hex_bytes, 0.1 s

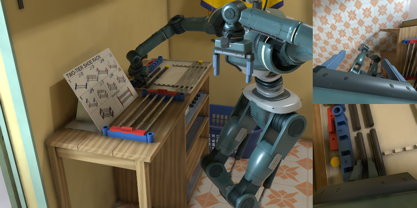R -115 760 1957, 17 87 47, 94 0 -35, 17. L 229 432 1136, 1 100 0, -75 0 67, 110. Base. Camera 784, -2 42 91, 100 5 0

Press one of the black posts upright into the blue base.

844808776800800800EBA800800800800800800000800800800
